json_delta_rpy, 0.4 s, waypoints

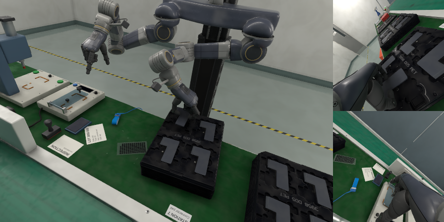R 428 -348 206, 1 0 -100, 100 0 1, 72, tips 15 -12 123, 15 106 124, 6 44 74, -10 40 66, -22 39 59. L 409 55 96, -8 1 -100, 7 -100 -1, 19, tips 17 -23 107, 17 -69 108, 6 -45 63, -10 -43 56, -22 -41 51. Camera 992 221 563, -74 -31 -60, -44 89 9

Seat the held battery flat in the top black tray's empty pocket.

{"right": {"position": {"x": 0.0, "y": 0.0, "z": -0.3}, "thumb": {"thumb_x": -0.1, "thumb_y": 0.0, "thumb_z": 0.0}, "index": {"index_x": 0.4, "index_y": -0.5, "index_z": 0.7}, "middle": {"middle_x": -0.1, "middle_y": -0.2, "middle_z": -0.6}, "ring": {"ring_x": 0.0, "ring_y": -0.6, "ring_z": -0.1}, "little": {"little_x": 0.1, "little_y": 0.2, "little_z": -0.2}}, "left": {"position": {"x": -1.9, "y": 2.6, "z": -16.4}, "rotation": {"roll": 0.1, "pitch": 0.0, "yaw": 2.6}, "grip": 0.04, "thumb": {"thumb_x": -0.3, "thumb_y": -7.5, "thumb_z": -3.2}, "index": {"index_x": 1.1, "index_y": 8.2, "index_z": -3.2}, "middle": {"middle_x": 0.0, "middle_y": -0.2, "middle_z": 0.5}, "ring": {"ring_x": -0.1, "ring_y": -0.1, "ring_z": -0.1}, "little": {"little_x": 0.3, "little_y": 0.0, "little_z": -0.1}}}
